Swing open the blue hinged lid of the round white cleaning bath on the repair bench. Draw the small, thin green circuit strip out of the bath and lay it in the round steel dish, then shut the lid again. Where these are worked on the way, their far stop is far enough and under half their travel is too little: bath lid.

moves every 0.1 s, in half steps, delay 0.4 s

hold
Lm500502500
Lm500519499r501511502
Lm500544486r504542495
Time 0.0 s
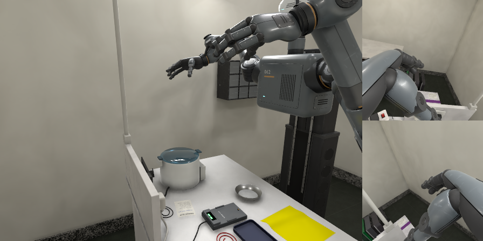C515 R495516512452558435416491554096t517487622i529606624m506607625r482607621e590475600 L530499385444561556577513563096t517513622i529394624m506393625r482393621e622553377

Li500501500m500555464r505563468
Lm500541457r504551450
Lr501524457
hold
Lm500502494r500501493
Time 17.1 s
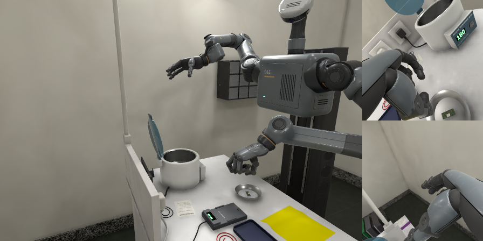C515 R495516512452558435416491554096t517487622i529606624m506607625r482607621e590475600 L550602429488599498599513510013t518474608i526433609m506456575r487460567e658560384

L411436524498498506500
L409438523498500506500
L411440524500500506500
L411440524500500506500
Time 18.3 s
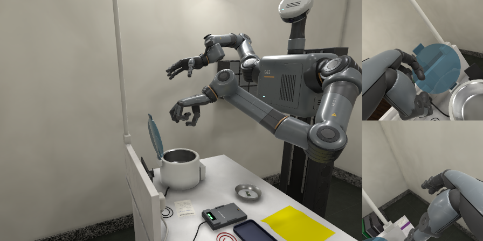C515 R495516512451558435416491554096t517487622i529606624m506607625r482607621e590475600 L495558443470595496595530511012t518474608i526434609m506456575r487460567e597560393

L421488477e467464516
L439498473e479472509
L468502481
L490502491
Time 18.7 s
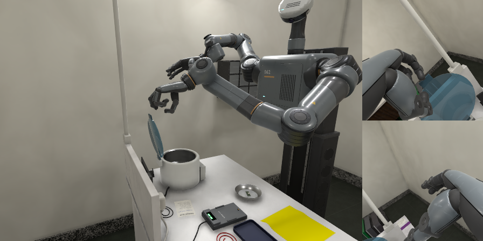C515 R495516512451558435416491554096t517487622i529606624m506607625r482607621e590475600 L476547446467594495594533512012t518474608i526434609m506456575r487460567e581550401

hold
hold
L506516502
L510532503
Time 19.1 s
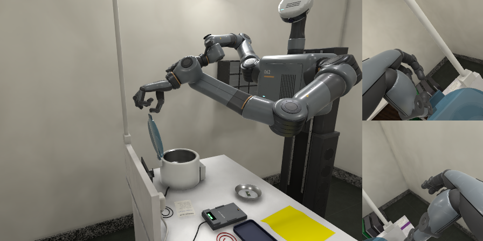C515 R494516512452558435416491554096t517487622i529606624m506607625r482607621e590475600 L465546442467594496594533512012t518474608i526434609m506456575r487460567e576544404

L512538503
L514534504t500499500i500503499
L522528510499500502500i500505500
L535506516501502504500t500502500i500505500
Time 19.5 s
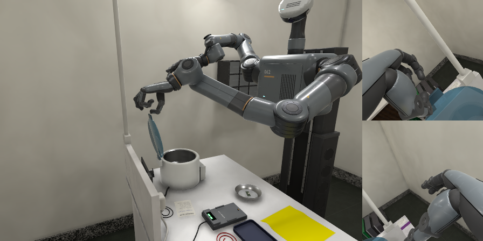C515 R495516512452558435416491554096t517487622i529606624m506607625r482607621e590475600 L466549442467594496593534512012t518474608i526434609m506456575r487460567e576545404

L558500524500504506500t500501500i500501500
L574500532500506508500t500497499i500502498m500500499r500500499e541532478
L581508536499506510500t500493499i500504498m500500497r500500497e547534480
L582518535497508510500t500496500i500502500m500500501r500500501e550538483
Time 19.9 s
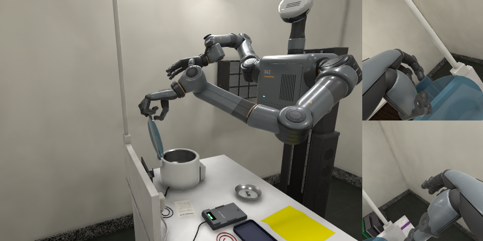C515 R494516512452558435416491554096t517487622i529606624m506607625r482607621e590475600 L470554444465594496593535511009t518472607i525438609m506456575r487460567e580550403

L578530533498508508500t500497501m500500501r500500501e554540485
L574540532500508508500t500504501i501493501m500500502e556540490
L568548531500508508500t500510501i501488501e560538493
L562558531500508508500t500514500i502485500e559536495
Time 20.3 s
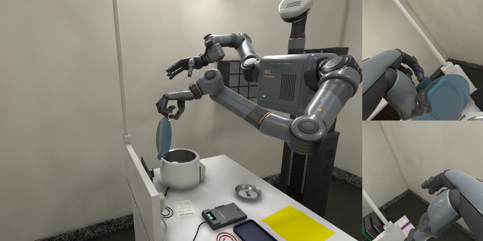C515 R495516512452558435416491554096t517487622i529606624m506607625r482607621e590475600 L485555451458591497591542508004t518469607i525441608m506456573r487460565e588556400

L552566531500506506500t500510500i501490500e556532499
L542570528500506506500t500506500
L532572521500508506500
L523572515501508504500
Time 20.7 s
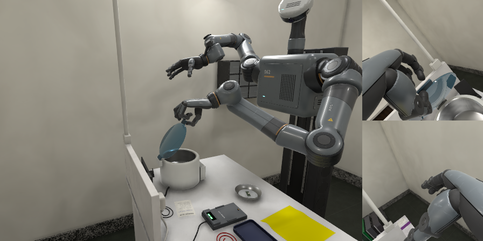C515 R495516512452558435416491554096t517487622i529606624m506607625r482607621e590475600 L500563457452588499588548502014t518474608i526432609m506456575r487460567e600565397

L516566510501506504500
L509562506499504504500e528512503
L505554505499504502500
L501546504500504500500
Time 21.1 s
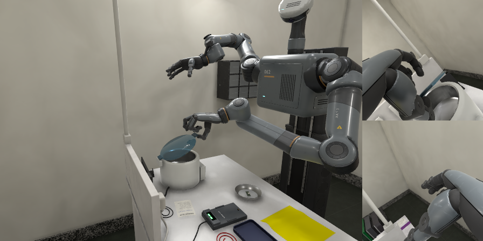C515 R495516512452558435416491554096t517487622i529606624m506607625r482607621e590475600 L509578463448585501585552498025t518483608i527425609m506456575r487460567e612572397

L499538502502504501500
L498530501
L496526499500502500500
L496522501
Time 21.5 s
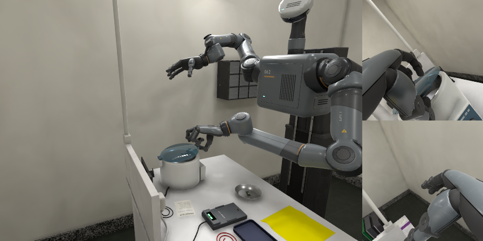C515 R495516512452558435416491554096t517487622i529606624m506607625r482607621e590475600 L510591465446584503584554495026t518483608i527425609m506456575r487460567e619575398

hold
hold
L500500500
hold
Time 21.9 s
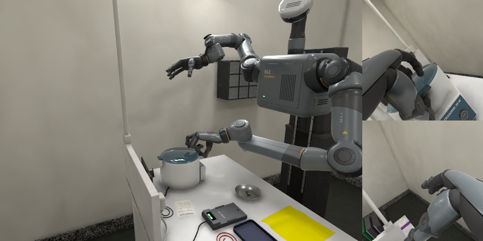C515 R495516512452558435416491554096t517487622i529606624m506607625r482607621e590475600 L510597465446584504584554493026t518483608i527425609m506456575r487460567e621576399

L504500501
L521494508
L539486510500502500500e522498489
L542462491500510500500e524476459
L533438461500518500500e521450429
L522422442500524500500e520424410
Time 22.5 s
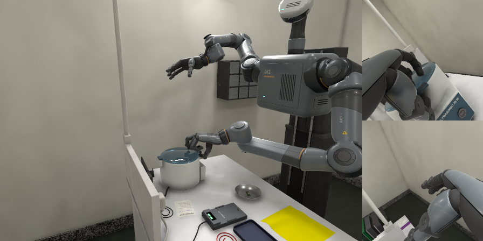C515 R495516512452558435416491554096t517487622i529606624m506607625r482607621e590475600 L510598465446584504584554493026t518483608i527425609m506456575r487460567e622577400

L517420436500526500500e519406408
L513428443500522500500
L509444459500516500500
L504468478500510500500
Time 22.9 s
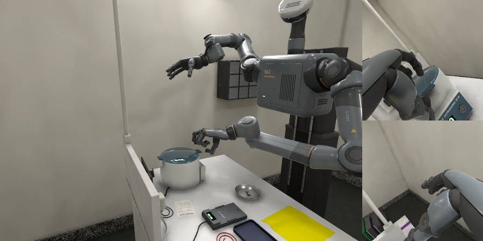C515 R495516512452558435416491554096t517487622i529606624m506607625r482607621e590475600 L517590463446584508583554488026t518483608i527425609m506456575r487460567e626572392

hold
hold
hold
hold
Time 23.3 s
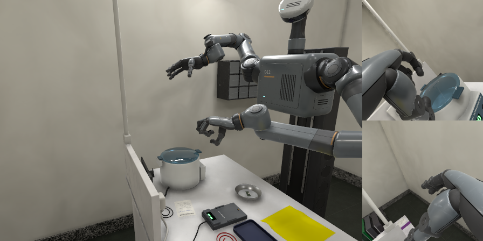C515 R495516512452558435416491554096t517487622i529606624m506607625r482607621e590475600 L520576451448584516580554474026t518483608i527425609m506456575r487460567e630554376

hold
hold
hold
hold
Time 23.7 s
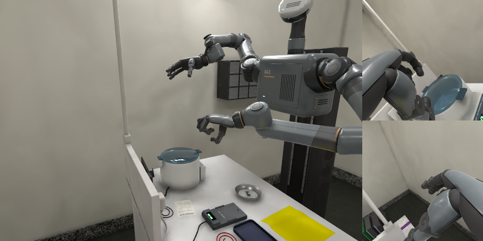C515 R495516512452558435416491554096t517487622i529606624m506607625r482607621e590475600 L520574451449584518579554473026t518483608i527425609m506456575r487460567e630551375

hold
hold
hold
hold
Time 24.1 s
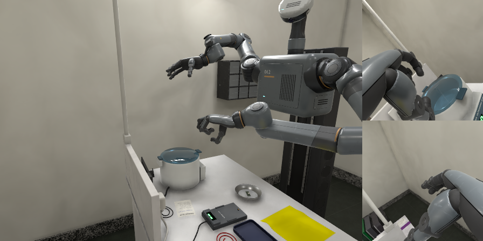C515 R495516512452558435416491554096t517487622i529606624m506607625r482607621e590475600 L521574451448584517579554473026t518483608i527425609m506456575r487460567e630552375

hold
hold
hold
hold
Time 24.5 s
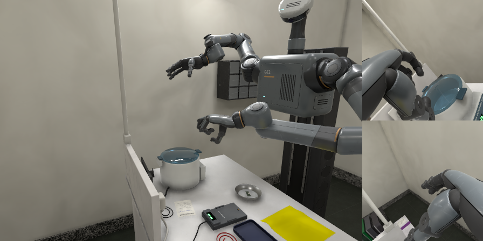C515 R495516512452558435416491554096t517487622i529606624m506607625r482607621e590475600 L520574451449584517579554473026t518483608i527425609m506456575r487460567e630552375

done
